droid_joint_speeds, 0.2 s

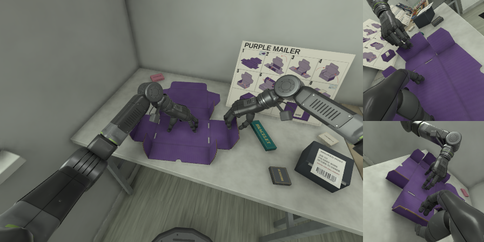R joints 72 47 -70 82 107 -67 -56, 521 -189 65, 1 5 -100, 14 99 5, 26, tips 15 26 124, 24 67 125, 6 67 125, -10 40 66, -22 39 59. L joints 53 13 -39 73 68 -82 -50, 534 26 15, 1 -2 -100, -8 100 -2, 96, tips 15 10 124, 24 -102 125, 6 -101 125, -10 -40 66, -21 -39 59. Torso joints 257. Base. Head 3 44. Camera 109 3 545, 67 4 -74, 5 -100 0

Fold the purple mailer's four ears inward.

[0.01, -0.01, -0.07, -0.04, 0.03, 0.05, -0.05, 0.73, 0.000, 0.000, 0.000, 0.000, 0.000, 0.000, 0.000, 0.000, 0.000, 0.000, 0.000, 0.000, 0.000, 0.000, 0.000, 0.00, -0.01, 0.00, -0.03, 0.00, 0.01, -0.02, 0.00, 0.000, 0.000, 0.000, 0.000, 0.000, 0.000, 0.000, 0.000, 0.000, 0.000, 0.000, 0.000, 0.000, 0.000, 0.000, -0.002, 0.000, 0.000, 0.00, 0.00, 0.00]
